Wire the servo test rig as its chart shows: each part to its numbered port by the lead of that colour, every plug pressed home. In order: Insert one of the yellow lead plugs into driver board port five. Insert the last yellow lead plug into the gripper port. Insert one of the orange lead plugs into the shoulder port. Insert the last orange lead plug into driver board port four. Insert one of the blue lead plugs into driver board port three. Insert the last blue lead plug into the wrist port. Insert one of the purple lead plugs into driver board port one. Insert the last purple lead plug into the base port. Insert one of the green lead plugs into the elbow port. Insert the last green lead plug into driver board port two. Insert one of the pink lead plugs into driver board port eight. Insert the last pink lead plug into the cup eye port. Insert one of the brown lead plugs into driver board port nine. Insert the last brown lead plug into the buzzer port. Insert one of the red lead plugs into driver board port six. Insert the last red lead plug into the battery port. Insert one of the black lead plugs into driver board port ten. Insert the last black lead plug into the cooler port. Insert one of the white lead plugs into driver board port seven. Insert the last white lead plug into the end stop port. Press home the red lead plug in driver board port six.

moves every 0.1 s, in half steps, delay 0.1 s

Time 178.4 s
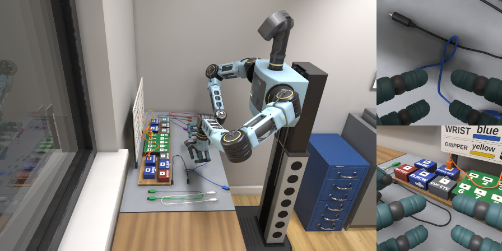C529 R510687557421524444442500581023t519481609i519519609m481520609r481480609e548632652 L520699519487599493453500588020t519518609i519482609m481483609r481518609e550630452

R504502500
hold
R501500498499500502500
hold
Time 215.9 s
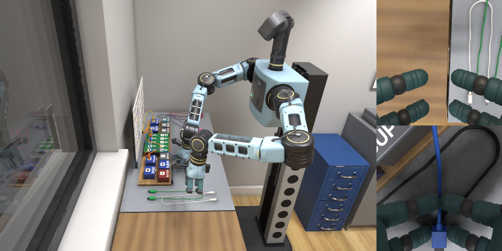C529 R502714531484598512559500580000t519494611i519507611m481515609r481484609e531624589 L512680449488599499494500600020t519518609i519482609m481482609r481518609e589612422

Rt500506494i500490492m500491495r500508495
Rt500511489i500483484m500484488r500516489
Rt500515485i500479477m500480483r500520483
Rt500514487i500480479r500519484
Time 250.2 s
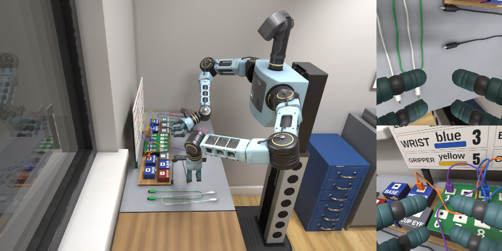C529 R485682559420535451457523587020t519482609i519518609m481518609r481482609e539618647 L513684484501591541491459591022t519519610i519481609m481481609r481520609e578617426

R518488551485466462500 L512524650509508467500
R516488554484470464500 L512524650494510471500
R515490556485474466500 L512524650481510475500e393526601
R515492552489478472500 L510526649470508483500e393516619
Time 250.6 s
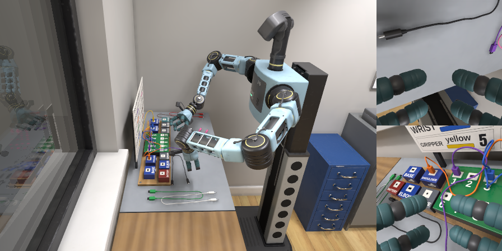C529 R488680566441545433448542574020t519482609i519518609m481518609r481482609e550613660 L515689510522585548486455588022t519519610i519481609m481481609r481520609e561625437

R514492549493482477500 L510526649461504492500e400508636
R512492553493486477500 L510528649456500508500e414500645
R514492562493488474500 L508528648456496521500e428494656
R521490590496488467500 L504534647458492535500
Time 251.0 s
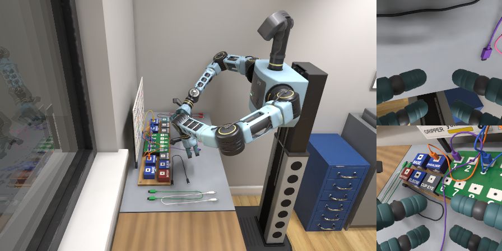C529 R491679576457549424447554565020t519482609i519518609m481518609r481482609e560615667 L517694537531591527486476596022t519519610i519481609m481481609r481520609e543627460

R526488617501490461500 L503540640460490545500
R527490633515498456500 L502546610470492543500
R526494635532504458500 L504544575481494535500
R522498624547510463500 L502532537491496522500
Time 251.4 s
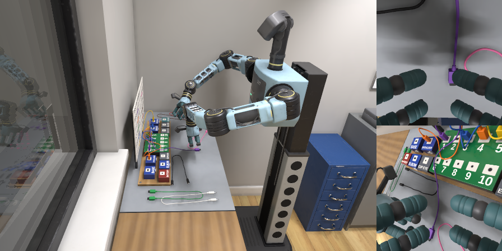C529 R495678595473557423458565563020t519482609i519518609m481518609r481482609e570613671 L517702561509599504485498599022t519519610i519481609m481481609r481520609e536626489

R517500611560514469500
R515502601566518474500
R514504596570520479500
R513504593573522482500
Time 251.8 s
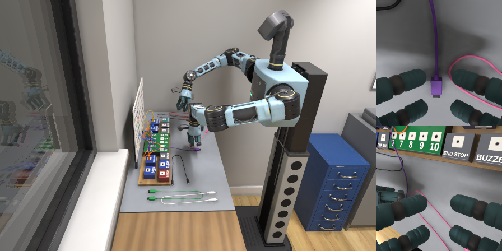C529 R499679616482583447475549584020t519482609i519518609m481518609r481482609e576609674 L516706566500600500483500599022t519519610i519481609m481481609r481520609e536627496

R512502590571522486500 L501500498500500500500
R510498576561518489500
R506498556546514493500
R504498533529508496500
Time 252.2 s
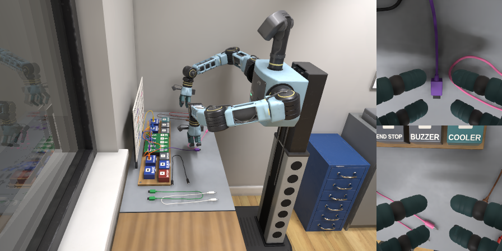C529 R501680634487598486490513599020t519482609i519518609m481518609r481482609e575608674 L516706566500600500483500599022t519519610i519481609m481481609r481520609e536627496

hold
hold
hold
hold
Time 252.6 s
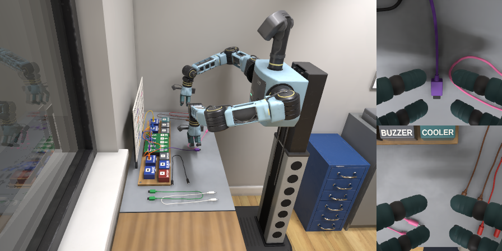C529 R501680638488599499494501600020t519482609i519518609m481518609r481482609e574607673 L516706566500600500483500599022t519519610i519481609m481481609r481520609e536627496

hold
R503498495 L502498496
L503500495
R503498495 L503500495
hold
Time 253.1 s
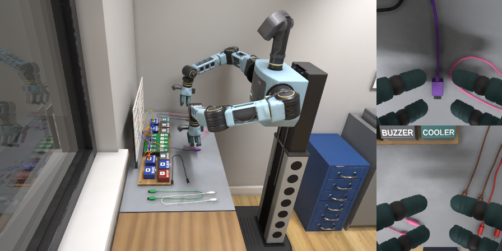C529 R501680638488599499494500600020t519482609i519518609m481518609r481482609e574607673 L516706566500600500483500599022t519519610i519481609m481481609r481520609e536627495

hold
hold
L499522497
L498544495
L498550495
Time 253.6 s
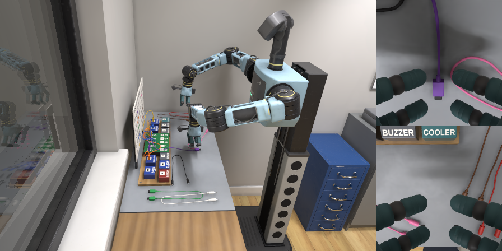C529 R501680638488599499494500600020t519482609i519518609m481518609r481482609e574607673 L516707565500600500483500599022t519519610i519481609m481481609r481520609e536628495

L500540496
L501528498
L503520499
L503510499
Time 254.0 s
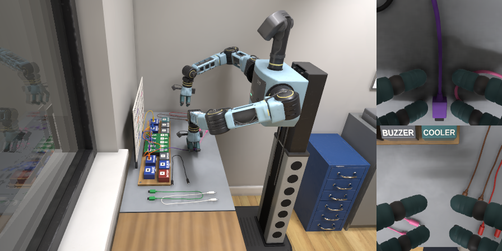C529 R501680638488599499494500600020t519482609i519518609m481518609r481482609e574607673 L516715565500600500483500599022t519519610i519481609m481481609r481520609e538632497

hold
Lt500501500
hold
Lr500501502
Lt500496500i500505500m500505500r500496501
hold
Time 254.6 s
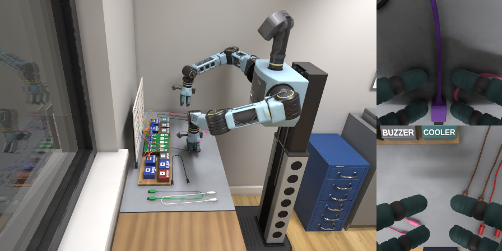C529 R501680638488599499494500600020t519482609i519518609m481518609r481482609e574607673 L516716565500600500483500599022t519519609i519481609m481481609r481519608e538632497

Lt500495500
Lt500496501i500504501m500504501r500496502
Lt500496501i500504501m500504501
Lt500495500i500504500m500499500r500502501
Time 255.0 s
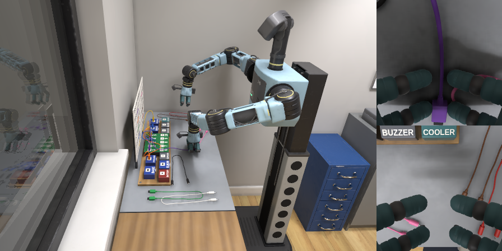C529 R501680638488599499494500600020t519482609i519518609m481518609r481482609e574607673 L516716565500600500483500599011t519513609i519487609m481486609r481516608e538632497

L502506496t500495500i500505500
Lt500495500i500505500
Lt500495500i500505500
L502504496t500496501i500504501
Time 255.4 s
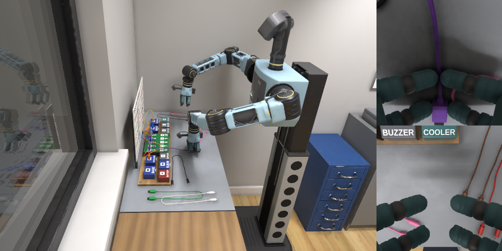C529 R501680638488599499494500600020t519482609i519518609m481518609r481482609e574607673 L516716565500600500483500599000t519508609i519491608m481485608r481516607e538632497

Lt500495501i500505501
Lt500497500i500503500
Lt500495496i500508494m500508496r500493497
L502506496t500490491i500515487m500515490r500485491
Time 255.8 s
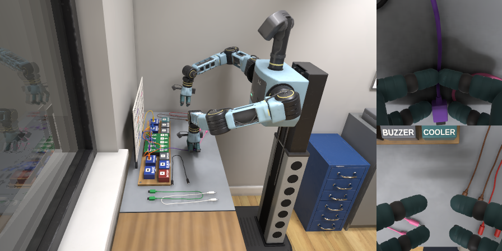C529 R501680638488599499494500600020t519482609i519518609m481518609r481482609e573607673 L516716565499600500483500599000t519505610i519493610m481485608r481517608e538632497

Lt500487487i500519481m500519484r500481485
Lr500483486
Lt500488489i500518483m500517485r500483487
Lr500484488
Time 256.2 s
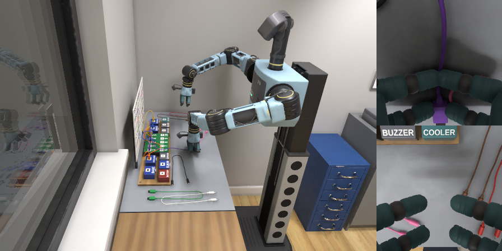C529 R501680638488599499494500600020t519482609i519518609m481518609r481482609e574607673 L516716565500600500483500599000t519504608i519494608m481488607r481514606e538632497

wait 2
L499480493
L495456487502502501500
L484420472512510503500
L471394455521520508500
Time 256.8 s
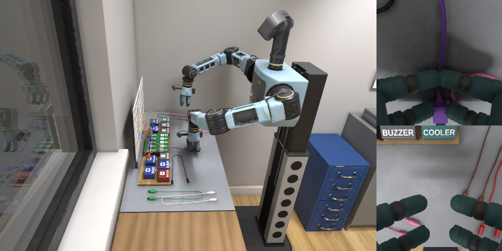C529 R501680638488599499494500600020t519482609i519518609m481518609r481482609e574607673 L515713564500600500483500599000t519504608i519494608m481488607r481514606e537631496

L456380439533532514500
L448382428540538519500
L442394423545540526500
L439408424550538531500
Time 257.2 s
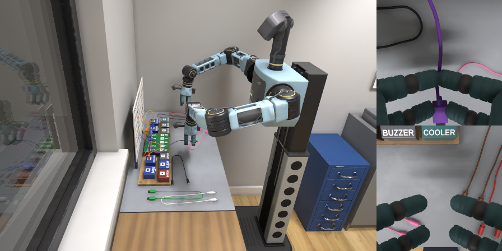C529 R501680638488599499494500600020t519482609i519518609m481518609r481482609e574607673 L508694556493598518500482598000t519504608i519494608m481488607r481514606e536621475

L441424429553536537500
L444436433554532540500
L448448437552526543500
L451456441551518547500
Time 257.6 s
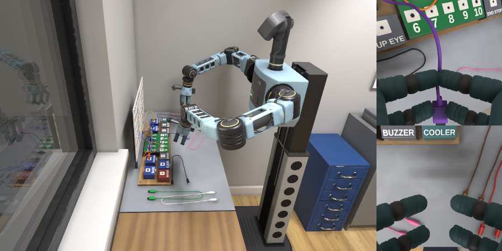C529 R501680638488599499494500600020t519482609i519518609m481518609r481482609e574607673 L496678543480582554531454583000t519504608i519494608m481488607r481513606e549620447

L454464444545512549500
L456472448539506548500
L457478450533500547500
L459484451527496549500
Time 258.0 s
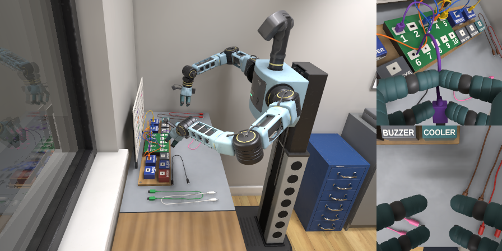C529 R501680638488599499494500600020t519482609i519518609m481518609r481482609e574607673 L489672535467560573550446568000t519504608i519494608m481488607r481513606e558624439

L460488449522488551500
L456494448516478554500
L456500445507468554500
L457504450502462550500
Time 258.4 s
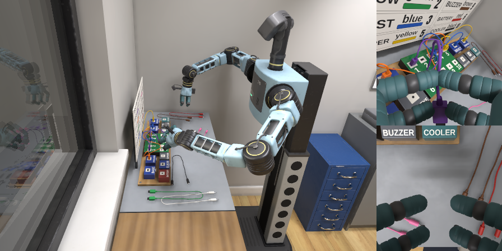C529 R501680638488599499494500600020t519482609i519518609m481518609r481482609e574607673 L481669527448537577562454563000t519504608i519494608m481488607r481513606e567632436

L466506461498462541500
L475506470496466531500e473464500
L478510472493468523500e473472505
L481512475491468518500
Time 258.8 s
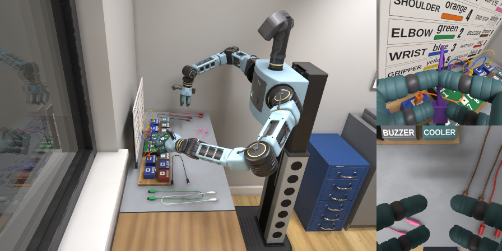C529 R501680638488599499494500600020t519482609i519518609m481518609r481482609e574607673 L473669519426520564557470576000t519504608i519494608m481488607r481513606e567631435

L477516473488458521500
L470522470485446522500
L467532468481436522500
L465542467478432518500
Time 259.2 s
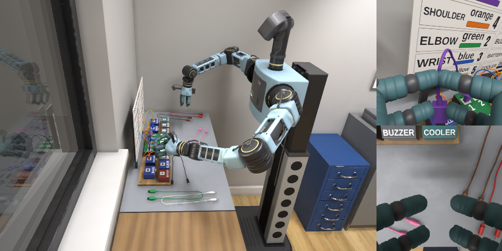C529 R501680638488599499494500600020t519482609i519518609m481518609r481482609e574607673 L468671514411513543540481590000t519504608i519494608m481488607r481513606e563631438

L464556469477432515500
L463568471479438512500
L470574479485456508500
L480570486
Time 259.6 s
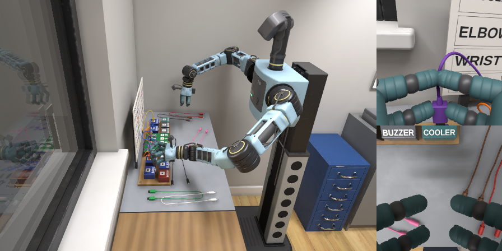C529 R501680638488599499494500600020t519482609i519518609m481518609r481482609e574607673 L461680508400506504504497600000t519504608i519494608m481488607r481513606e556640451

L492548494
hold
hold
hold
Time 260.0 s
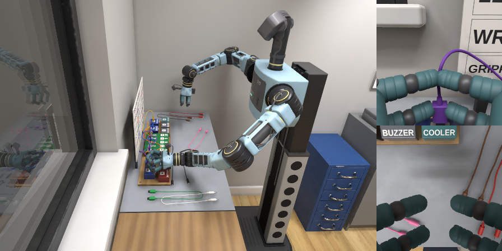C529 R501680638488599499494500600020t519482609i519518609m481518609r481482609e574607673 L458690506400504494494500600000t519504608i519494608m481488607r481513606e554646459

hold
L500504500496498498500
L500508500494496499500
L500512500
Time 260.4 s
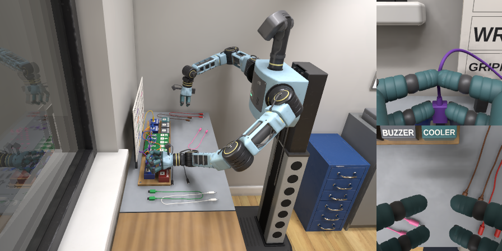C529 R501680638488599499494500600020t519482609i519518609m481518609r481482609e574607673 L458690506400505493493501600000t519504608i519494608m481488607r481513606e554646460

L502514501
L501514498
L503512499
hold
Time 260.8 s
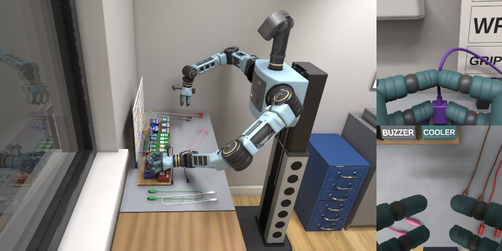C529 R501680638488599499494500600020t519482609i519518609m481518609r481482609e574607673 L458693506400504492492503600000t519504608i519494608m481488607r481513606e554648462

hold
R499500497
hold
L501506498
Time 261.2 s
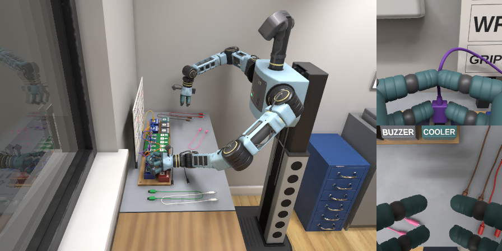C529 R501680638488599499494500600020t519482609i519518609m481518609r481482609e573607673 L458693506400504492492503600000t519504608i519494608m481488607r481513606e554648462

hold
L499512497503502495500
L498516499503504490500
L498520499
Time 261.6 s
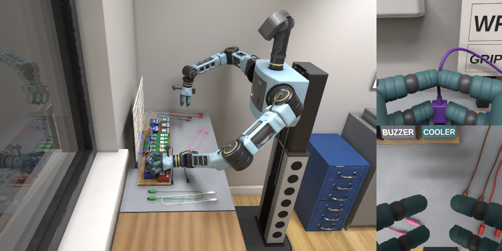C529 R501680638488599499494500600020t519482609i519518609m481518609r481482609e573607673 L458693506401506492492503600000t519504608i519494608m481488607r481513606e554648462

L499520497
L501520498
L501520498
hold
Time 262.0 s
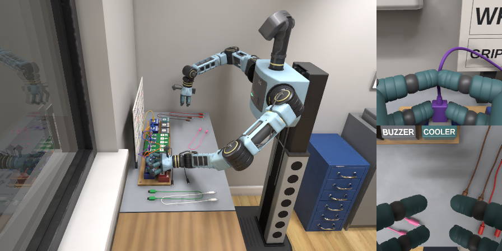C529 R502680638488599499494500600020t519482609i519518609m481518609r481482609e573607673 L458695506401509493494502600000t519504608i519494608m481488607r481513606e554647462

hold
hold
L499514497t500489490m500517486
L499508497t500495494i500511489m500512491r500489493
L499504497t500507499i500497497m500501498r500499499
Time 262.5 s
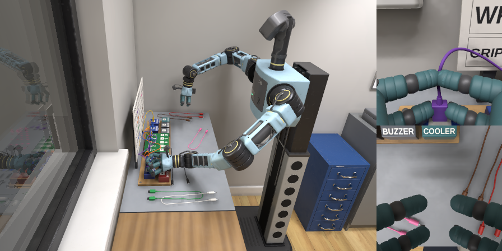C529 R502680638488599499494500600020t519482609i519518609m481518609r481482609e573607673 L458695506401509493494502600000t519504608i519494608m481488607r481513606e554647462

L503500499t500515501i500487501m500492502r500507503
L513496500t500515502i500484502m500491502r500508503
L530488499501500503500i500487502m500491502r500508503
L555478500i500494501m500495501r500504502
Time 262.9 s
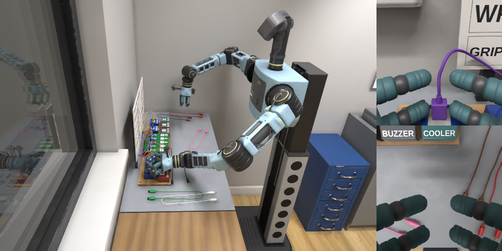C529 R501680638489599499494500600020t519482609i519518609m481518609r481482609e573608673 L458695506401510493494502600020t519519609i519483609m481481609r481519608e554647461

L574474503m500499500r500501500
L589472503
L597472502503500499500e528490456
L593466496516502494500
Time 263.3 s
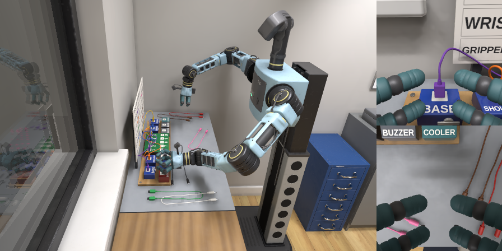C529 R501680638488599499494500600020t519482609i519518609m481518609r481482609e574607673 L472691507401510494494502600026t519521609i519479609m481478609r481521609e558646454

L581462488534504490500
L559466480552504481500
L541474475561502474500
L525482472566500470500
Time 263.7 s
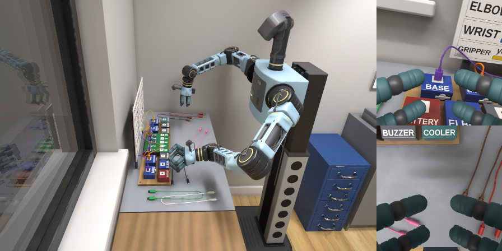C529 R501680638488599499494500600020t519482609i519518609m481518609r481482609e574607673 L485685505402519499495481598026t519521609i519479609m481479609r481521609e565642443

L518488473568498466500
L511492472568496464500
L510494471567492463500
L506498470565488463500
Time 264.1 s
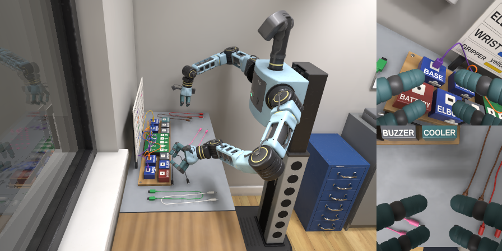C529 R501680638488599499494500600020t519482609i519518609m481518609r481482609e573607673 L488684500409540511483441579026t519521609i519479609m481479609r481521609e574633433

L503500470562486459500
L501504470560482458500
L501506470559478457500
L500506469557474456500
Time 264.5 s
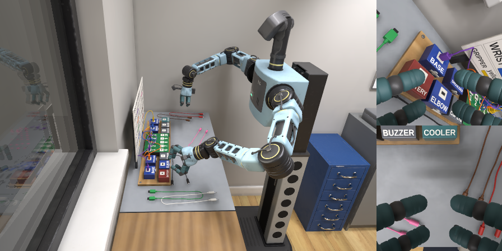C529 R501680638488599499494500600020t519482609i519518609m481518609r481482609e573607673 L489685495418554519462424553026t519521609i519479609m481479609r481521609e578628429

L499508470555470456500
L497510470550466456500
L497512470547464454500
L497512470544460455500
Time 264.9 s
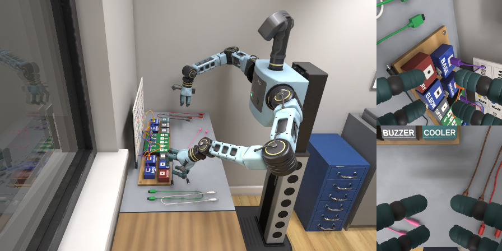C529 R501680638488599499494500600020t519482609i519518609m481518609r481482609e573607673 L488687490431567525435426517026t519521609i519479609m481479609r481521609e579624427

L496514471541456453500
L495514473536454453500
L495514473532450453500
L495514473527448453500
